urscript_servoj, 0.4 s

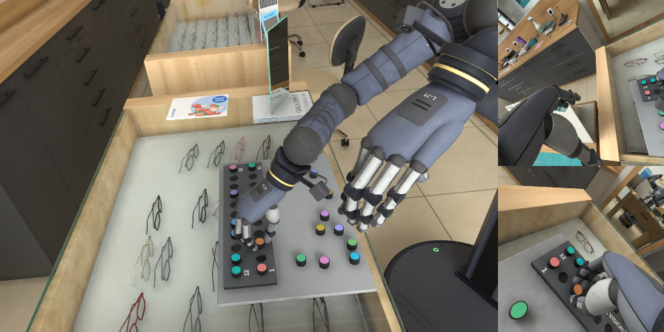R joints 52 19 -49 80 21 -79 48, 672 -125 838, 2 0 -100, 99 -11 2, 16, tips 15 30 125, 24 62 126, 6 61 126, -10 41 61, -22 40 56. L joints 93 30 -65 94 61 -97 56, 601 112 1116, 0 0 -100, -100 0 0, 96, tips 15 12 123, 21 -106 124, 4 -106 125, -13 -107 122, -28 -104 102. Torso joints 648. Base. Camera 886 356 1435, -32 -73 -61, -88 46 -9
servoj([0.9054, 0.3388, -0.8577, 1.4035, 0.3650, -1.3736, 0.8293]) # right
rq_move(211) # right
set_thumb([0.015, 0.030, 0.125]) # right
set_index([0.024, 0.062, 0.126]) # right
set_middle([0.006, 0.061, 0.126]) # right
set_ring([-0.010, 0.041, 0.061]) # right
set_little([-0.022, 0.040, 0.056]) # right
servoj([1.6283, 0.5199, -1.1421, 1.6394, 1.0734, -1.7002, 0.9774]) # left
rq_move(0) # left
set_thumb([0.015, 0.012, 0.123]) # left
set_index([0.021, -0.106, 0.124]) # left
set_middle([0.004, -0.106, 0.125]) # left
set_ring([-0.013, -0.107, 0.122]) # left
set_little([-0.028, -0.104, 0.102]) # left
set_torso([0.648])
set_base([0.000, 0.000, 0.0000])

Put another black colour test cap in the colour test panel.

servoj([0.9190, 0.3399, -0.8492, 1.4319, 0.3732, -1.4127, 0.8289]) # right
rq_move(179) # right
set_thumb([0.015, 0.025, 0.125]) # right
set_index([0.024, 0.068, 0.126]) # right
set_middle([0.006, 0.069, 0.125]) # right
set_ring([-0.010, 0.041, 0.063]) # right
set_little([-0.021, 0.040, 0.057]) # right
